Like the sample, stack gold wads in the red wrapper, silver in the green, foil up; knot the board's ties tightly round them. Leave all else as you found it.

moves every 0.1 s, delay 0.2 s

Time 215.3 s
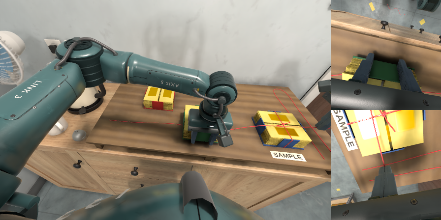C545 R626592317500600500513500599000e634538242 L532602311501600501401501513046e458537321 E510545

R506500492 L505499498501502500500 B501500510
R504501494500501500500 L504499499 B500500507
R503500495 L503499499 B500500504
hold
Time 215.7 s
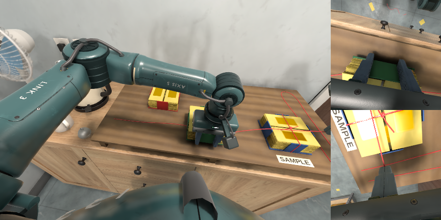C545 R629592313500600500516500599000e635538238 L535602310501600500401500516046e461537320 E510545

hold
hold
hold
L500503499
L500506499
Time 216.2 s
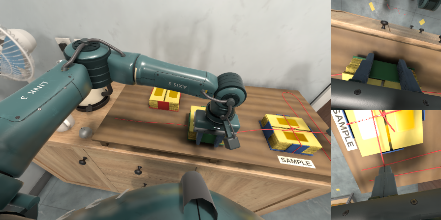C545 R630592312500600500517500599000e635538237 L535602310501600501401500517046e461537320 E510545

L500508499500501500500
R500499500 L500507499
R499492500 L500504500
R498485500 L500501500
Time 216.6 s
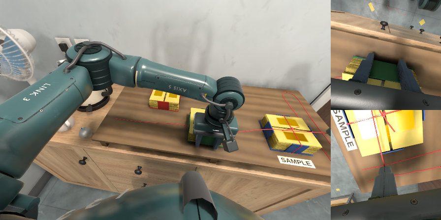C545 R630592312500600500517500599000e635538237 L535604310500600500401500517046e462539320 E510545

R497481500
R497480500
R498480500
R498480500
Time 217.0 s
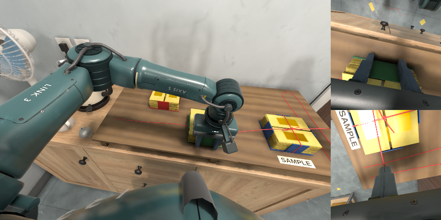C545 R629585312500600500517500599000e635537237 L535605310501600501401501517046e462539320 E510545

R498481500
R498483500500501500500 L500501500499500501513
R499490500
R500497500
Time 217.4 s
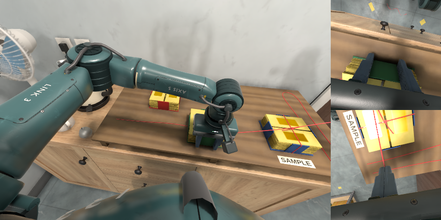C545 R628577312500600500517500599000e634536238 L535605310501600500401500517046e462539320 E510545

hold
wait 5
E494500
E477500
E461500
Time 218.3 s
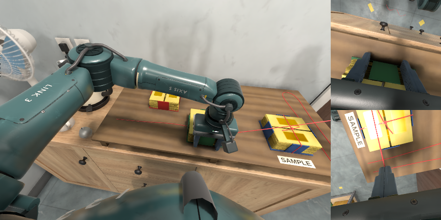C545 R628575312500600500518500598000e634535239 L535605310500600500401500517059e462540320 E510545

E459500
hold
hold
hold
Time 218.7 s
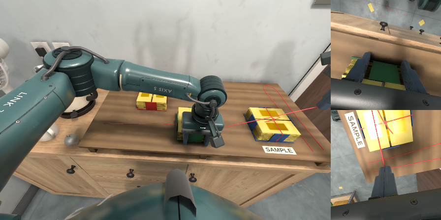C545 R619575325500600500508500600000e633535252 L527605313500600500400500507059e453540316 E504545

hold
hold
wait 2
R492490501 L500495495
R483478501 L499488489501500499500
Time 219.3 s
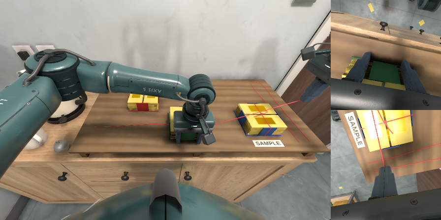C545 R612575333500600500501500600000e631535261 L521605314500600500400500500059e447540312 E500545

R475467500 L496475489
R469461500500502500500 L492465491500498500485
R466460500500506500500 L479469492499489501500
R465461500500509500500e487476517 L464479492500478500500
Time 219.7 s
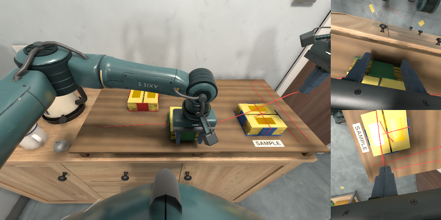C545 R605567333500600500501500600000e629533265 L520600311501600501400501500059e445536312 E500545

R462463500500515500500e485468514 L454489493500471500500
R459465500500521500500e482462512 L449495494499469500500
R457468500499523501500e479461511 L447498494499468500500
R455471500500524501500e477464511 L447498494500468500500
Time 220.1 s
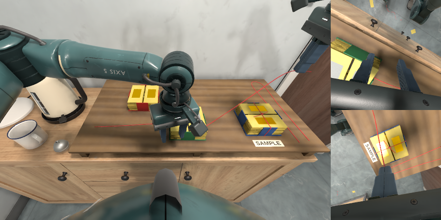C545 R590549333500600500515500599000e624522272 L507589308500600501404501472044e431530311 E500545

R453475500500524500500e475471513 L448498494500468500500
R452478500500524500500e473476516 L448497494500467500500
R450482500500524501500e472478516 L447497494499467500500
R449486499500524501500e470479515 L448498494499468501500
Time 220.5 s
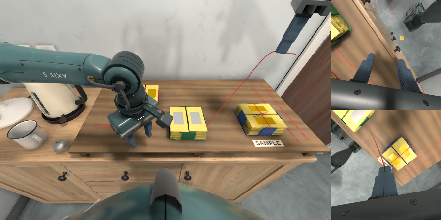C545 R568535333501600500553500585000e614507277 L481588305501600501433501426044e408529303 E500545

R448490499500524500500e467481514 L447498493499468501500
R448494501500524500500e465483514 L449498494500469500500
R448498503500524501500e464486514 L457498495500474500500
R448502505500524501500e462488514 L468498496500481501500
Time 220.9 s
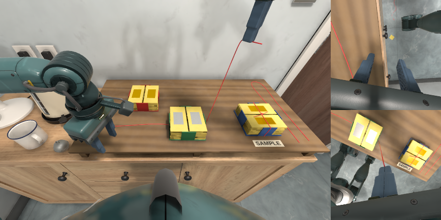C545 R545530333501600500579499561000e600498284 L457587302501600500476500403044e387530286 E500545

R449507507500523501500e460491514 L483499498500490501500
R449510508500523501500
R450515508500524500500
R451519507500524500500
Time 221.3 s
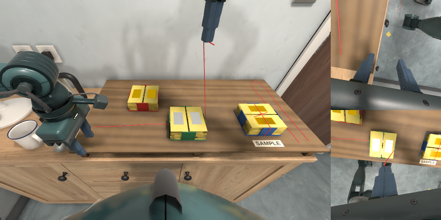C545 R522532335500600500596500529000e583492290 L446587301501600501500501400044e376532272 E500545

R453523507500524501500
R456527507500524501500
R459531507500523500500
R460534507500523500500
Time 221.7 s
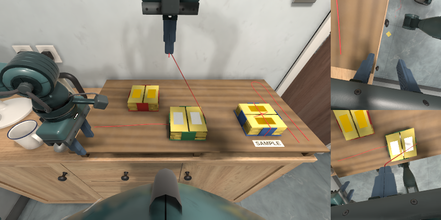C545 R504539338500600500600500497000e565493295 L446587301500600501499501400044e376532272 E500545

R463538506500524501500
R467541505501524501500
R471544505501524500500
R475545504500523500500
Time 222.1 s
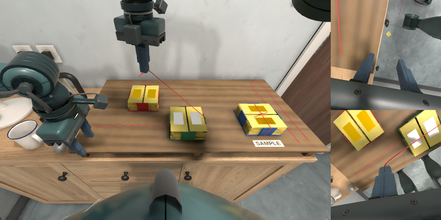C545 R484556341500600500591500458000e549499299 L446587301500600501499501400044e376532272 E500545

R479547504500523500500
R483549503500523501500
R487552502500521501500e487529508
R491551502500519500500e492532508
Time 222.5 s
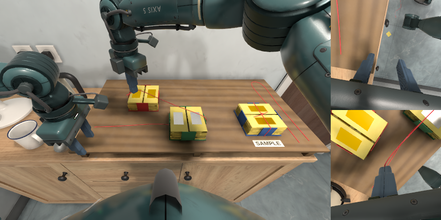C545 R474577343501600500571499429000e537509302 L446587301500600501499501400044e376532272 E500545

R496548501500514500500e496532509
R500543501501508500500e501529508
R503534500 L500500500
R504524499500501500524
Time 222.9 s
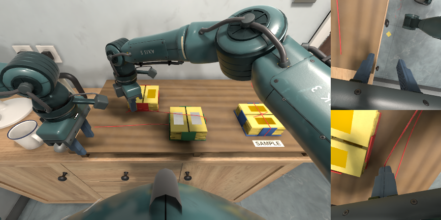C545 R471599343500600500551500414000e533523305 L446587301500600501499501400044e376532272 E500545

R503512500
R501504500
hold
hold
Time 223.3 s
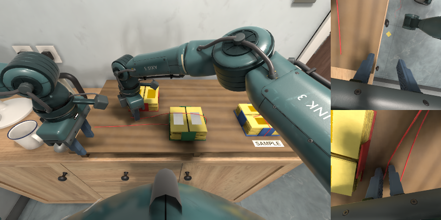C545 R472607343500600500550500413013e534529307 L446587301500600501499501400044e376532272 E500545

hold
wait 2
R501487500
R504474499500498500526
R510470497500489500500
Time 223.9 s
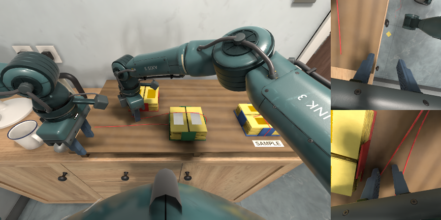C545 R472607343500600500550500413024e534529307 L446587301500600501499501400044e376532272 E500545

R516474494500479500500
R523478494500471500500
R527481493500466500500
R529484492500464500500
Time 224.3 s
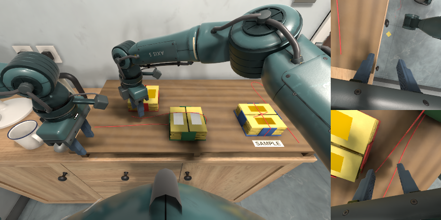C545 R476596342500600500563500422048e540521307 L446587301500600501499501400044e376532272 E500545

R530485491500464500500 L500501502
R530487493500464500500 L502503511
R530489494500464499500 L504505522
R528492495500464499500 L507508534499499500500
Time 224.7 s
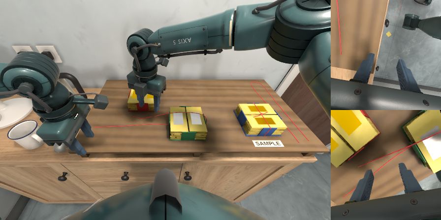C545 R487589339500600500591500459050e555516308 L446587301500600501499501400044e376532272 E500545

R525494496500464500500 L508510542
R524496497500464500500 L509511545
R524498497500465499500 L509511544
R524499498500465499500e522502495 L508509537501500501500e519499521
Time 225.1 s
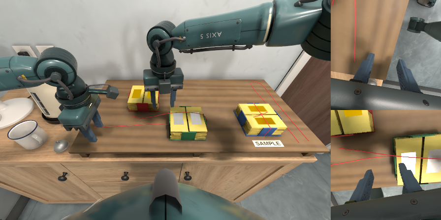C545 R501584336499600501598500519050e569515307 L449590315501600499500499400044e382533281 E500545

R524499498500464500500e522502495 L506506528
R524499498500463500500 L503503515
R524500499500464500500
R525501499500464499500
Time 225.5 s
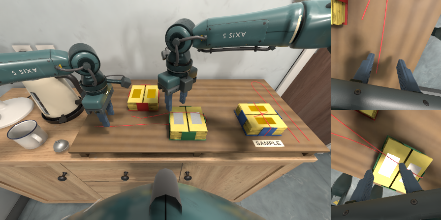C545 R511584335500600500575500567050e579516305 L452594331500600499500499400044e390533290 E500545

R525500499500464499500 L500499500500500500500
R523500499500465500500
R520500499500470500500
R513500499500482500500
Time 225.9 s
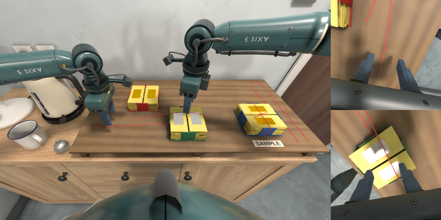C545 R522584335500600500529500596050e589519302 L453595332500600500500500400044e391533291 E500545

R504500499500493500500
R500500500
hold
R500501501500502499470 L501502501500500500478
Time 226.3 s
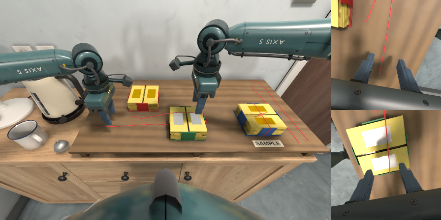C545 R528584334499600500500500600050e595521300 L453594332500600500500500400044e391533291 E500545

R499509502500505499500 L505511502500498500500
R499517504500509500500e496503503 L509521502500496500500
R499521505500510500500 L509525502500496500500
R498520505500509500500 L508524502501497500500
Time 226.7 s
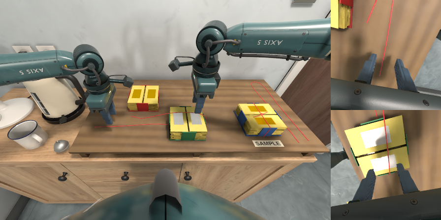C545 R527585335500600500503500600038e594521301 L454596333500600500501500400032e391534292 E500545

R499518503500506500500 L505520501
R500514501 L502516501500499500500
R500508500 L500510500
R500504500500500500480 L500506500500500499478
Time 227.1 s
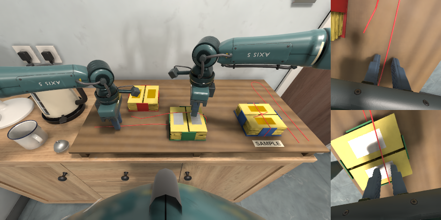C545 R527594336501600500516500599020e592524302 L457606333500600500506500400022e394538294 E500545

R500502501
hold
hold
R500499500500499501500 L500504499
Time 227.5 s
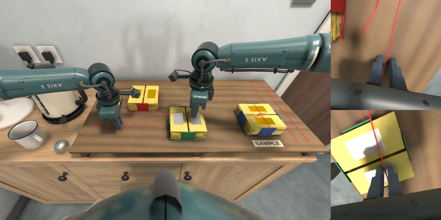C545 R527596337500600500516500599009e592525303 L457608334501600500506500400013e394539295 E500545

R503496499501495508500 L503494497500501501500
R506492497501491516500 L509479493500503501500
R509490495502490520500 L516462490500504500500
R511489494502492522500 L520454487
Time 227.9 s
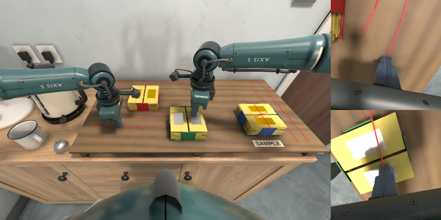C545 R528596336496600501513500599000e595526301 L458607333500600500506500400000e395539294 E500545

R512490495501495523500 L525455485500491500500
R512492496500498521500 L531459484500479500500e518476509
R508495497500500513500 L534464486500473500500e524475511
L534469490500471500500e527476511
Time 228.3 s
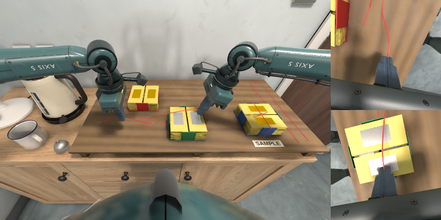C545 R532591334464593501501500600000e612533289 L466589328500600500508500400000e398531296 E500545

L529476495499469501500e527482511
L524483500497466502500e527486510
L522487504497465502500
L522489508497464503500
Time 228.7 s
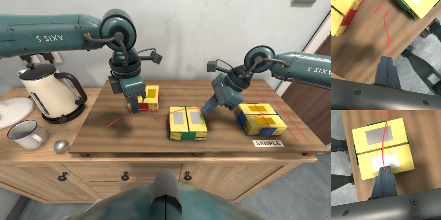C545 R534589333453588501501500600000e617535285 L479576323500600500543500410000e409521301 E500545

L521492511497464503500
L520494514497464502500
L518497517498464501500
L517500521497464500500
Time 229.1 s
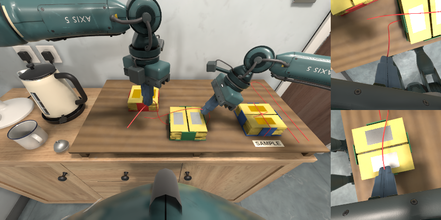C545 R534590333454589501501500600000e617535285 L490570326497600493587499450000e421516305 E500545

L515503524497464500500
L513505526497464500500
L512507526497465499500
L513511525497465499500
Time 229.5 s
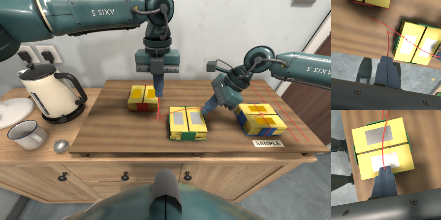C545 R534590333454589501501500600000e617535285 L497569333501599488600499496000e430516307 E500545

L515515524497464498500
L517518523497465498500
L516521520497469497500
L515520515497474497500e510510502
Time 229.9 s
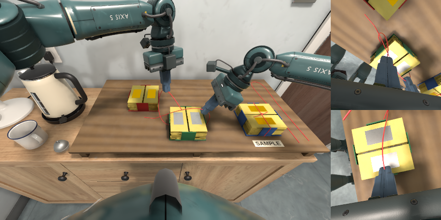C545 R534590333454589501501500600000e617535285 L503574346511598485584500554000e437520309 E500545

L509512509499484498500
L503504503
hold
hold
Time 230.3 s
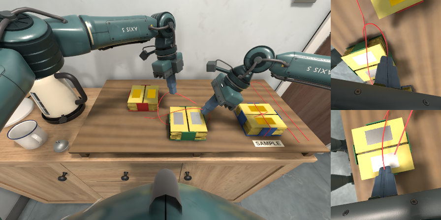C545 R534590333454589501501500600000e617535285 L509582352520597486558500582000e442524310 E500545

hold
hold
hold
L497510504498504498500
L495520508497507497500
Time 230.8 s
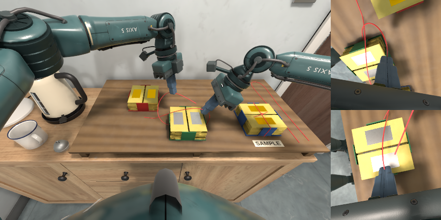C545 R534590333454589501501500600000e617535285 L509582352520597486558500582000e442524311 E500545

L498526504498508498500
L503524496500508499500
L510516488500514500500
L514506484500521500500
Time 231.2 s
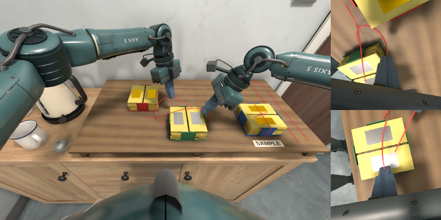C545 R534590333454589501501500600000e617535285 L508590354521596482565500576000e443530311 E500545

L515501482500521500500
L513500480500517500500
L512500480500513500500
L510500481500511500500
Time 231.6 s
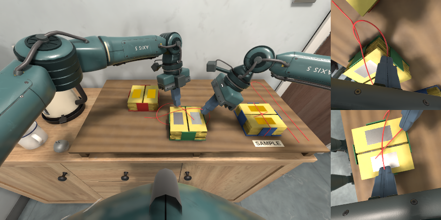C545 R534590333454589501501500600000e617535285 L513593348516596477582500558000e448533312 E500545

L506500489500506500500
hold
L500500500
hold
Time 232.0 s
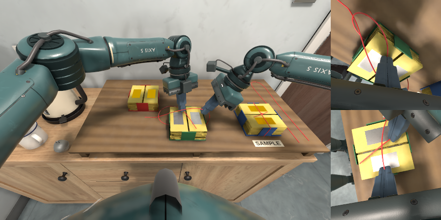C545 R534590333454589501501500600000e617535285 L517593341512596475590500544000e449532312 E500545

hold
R495505502500500495500
R490510503500500489500
R488511504500499487500 L499500500
R490510503500499487500e475489521
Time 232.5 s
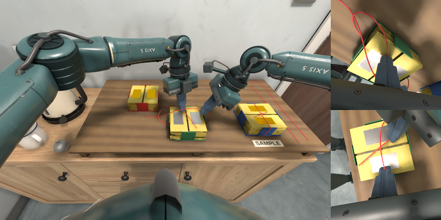C545 R533590334456590501501500600000e615535286 L517593341512596475590500544000e449532312 E500545

R494506502500500492500
R497502501500500497524
R499501500
hold
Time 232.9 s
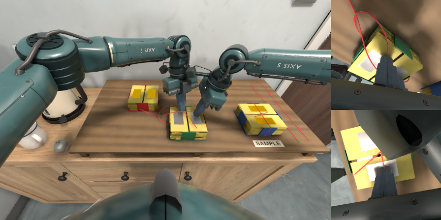C545 R529594335472596500500500600001e607531294 L517593341512596475590500544000e449532312 E500545

hold
R500498500
R503488500499499501500
R507476500500498502516
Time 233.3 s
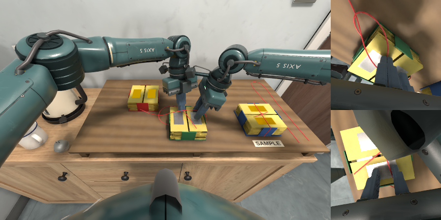C545 R529594335472596501500500600024e607531294 L517593341513596475590500544000e449532312 E500545

R510469497501495501500
R510469493501492499500
R508479490504483494500
R505492487507474488500
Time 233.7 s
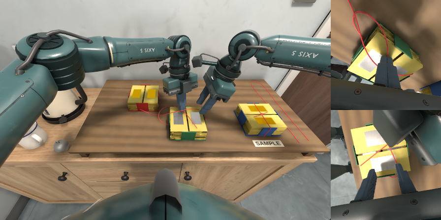C545 R531586335470595500497499600038e609529292 L517593341513596475590500544000e449532312 E500545

R503498485508471485500e490486505
R502500483508470484500e489485505
R502501484508470484500e490488505
R502501486508470485500e489490505
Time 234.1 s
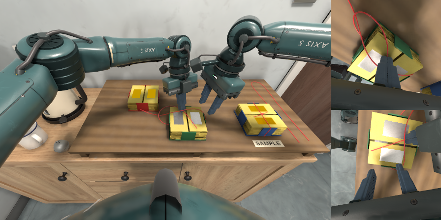C545 R534580329485599500464494593040e608524292 L517593341512596475590500544000e449532311 E500545

R500502488508470486500e490491505
R499503490508470488500e492493504
R496504493509468493500e499497500
R494505496509467497500
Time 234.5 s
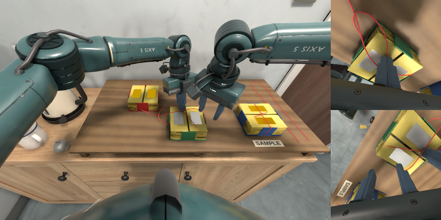C545 R534581322507599513421497561040e603519294 L517593341512596475590500544000e449532312 E500545

R493506497508467499500
R493507498508467500500
R492508498508467499500
R491508499508467499500
